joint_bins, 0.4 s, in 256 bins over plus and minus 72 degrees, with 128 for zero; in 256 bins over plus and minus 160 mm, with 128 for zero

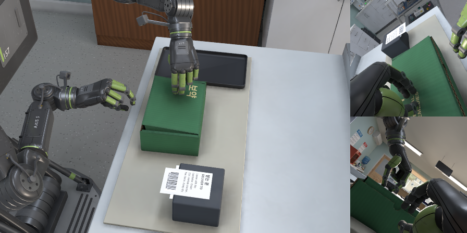R joints 42 30 -96 130 -52 -92 84, 406 -22 86, 81 11 -58, 57 9 81, 20, tips 15 29 124, 24 63 126, 6 64 125, -10 40 66, -22 40 60. L joints 71 29 -63 84 88 -69 -28, 534 44 108, 2 -4 -100, -26 96 -5, 12, tips 16 -33 124, 23 -60 125, 6 -61 125, -10 -40 66, -22 -39 59. Torso joints 398. Base. Camera 676 -918 925, -11 71 -69, 99 16 1

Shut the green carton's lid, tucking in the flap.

132 159 129 133 122 141 147 47 128 129 127 128 128 128 128 128 128 128 129 128 128 128 129 126 128 127 128 127 130 127 46 127 129 128 128 128 128 128 128 128 128 128 128 128 128 128 127 128 128 128
